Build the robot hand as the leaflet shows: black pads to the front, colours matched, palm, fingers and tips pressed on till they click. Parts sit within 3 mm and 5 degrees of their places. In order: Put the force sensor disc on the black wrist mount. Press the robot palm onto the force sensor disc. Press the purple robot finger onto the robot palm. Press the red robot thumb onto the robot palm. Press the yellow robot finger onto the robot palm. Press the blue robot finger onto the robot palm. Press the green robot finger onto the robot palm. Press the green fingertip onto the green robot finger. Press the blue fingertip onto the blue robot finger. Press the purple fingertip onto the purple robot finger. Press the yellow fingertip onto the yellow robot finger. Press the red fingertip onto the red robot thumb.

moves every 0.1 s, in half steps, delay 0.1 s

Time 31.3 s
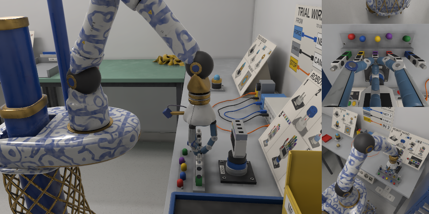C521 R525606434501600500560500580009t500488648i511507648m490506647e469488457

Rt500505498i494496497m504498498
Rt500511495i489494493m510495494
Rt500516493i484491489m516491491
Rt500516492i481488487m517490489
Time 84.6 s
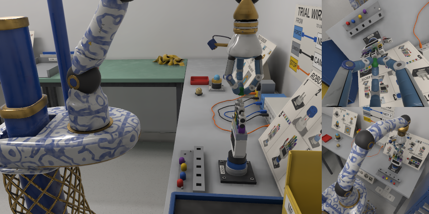C521 R553561435500600500591500542012t500486646i511507646m488507646e477491461

R500502500499500498500
R500506500499500496500
R499508498497500497500
R498508499497500497500
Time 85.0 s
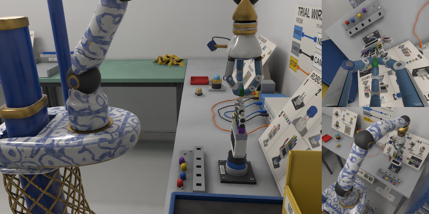C521 R554562435501600499591499542012t500485646i511507646m488507646e476490461

R500508500
R500510500
R500510500
R500508500
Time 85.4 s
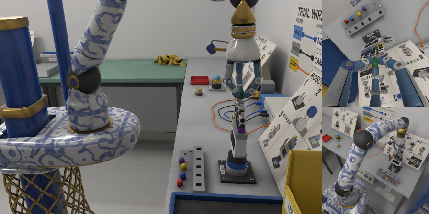C521 R553564435502600498591499542012t500485646i511507646m488507646e475490462

hold
hold
hold
R500506500
R498514501
